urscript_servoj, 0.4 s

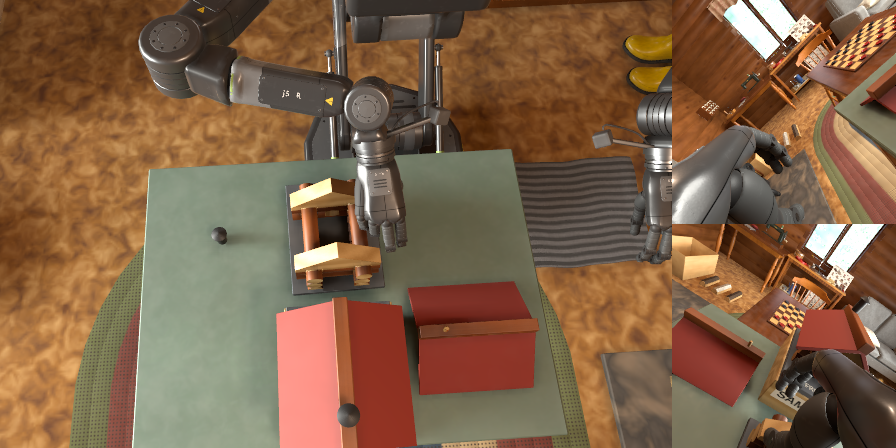R joints 99 41 -91 115 50 -74 83, 529 -99 968, 14 12 -98, 99 0 14, 43, tips 14 18 125, 24 75 126, 6 76 125, -10 41 66, -21 39 59. L joints 94 69 -97 110 38 -47 58, 575 333 932, 34 6 -94, -94 7 -33, 42, tips 14 -18 124, 24 -75 125, 6 -75 126, -10 -40 66, -21 -39 60. Torso joints 245. Base. Camera 854 -219 1850, -36 3 -93, 7 100 0
servoj([1.7276, 0.7151, -1.5868, 2.0073, 0.8798, -1.2851, 1.4410]) # right
rq_move(142) # right
set_thumb([0.014, 0.018, 0.125]) # right
set_index([0.024, 0.075, 0.126]) # right
set_middle([0.006, 0.076, 0.125]) # right
set_ring([-0.010, 0.041, 0.066]) # right
set_little([-0.021, 0.039, 0.059]) # right
servoj([1.6484, 1.2067, -1.6863, 1.9127, 0.6703, -0.8135, 1.0173]) # left
rq_move(142) # left
set_thumb([0.014, -0.018, 0.124]) # left
set_index([0.024, -0.075, 0.125]) # left
set_middle([0.006, -0.075, 0.126]) # left
set_ring([-0.010, -0.040, 0.066]) # left
set_little([-0.021, -0.039, 0.060]) # left
set_torso([0.245])
set_base([0.000, 0.000, 0.0000])

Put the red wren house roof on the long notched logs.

servoj([1.7177, 0.3627, -1.6669, 1.6396, 0.7879, -1.3282, 1.4172]) # right
rq_move(141) # right
set_thumb([0.015, 0.017, 0.125]) # right
set_ring([-0.010, 0.040, 0.065]) # right
servoj([1.6505, 1.2146, -1.6837, 1.9088, 0.6698, -0.8238, 1.0136]) # left
rq_move(143) # left
set_thumb([0.014, -0.017, 0.124]) # left
set_little([-0.021, -0.039, 0.059]) # left
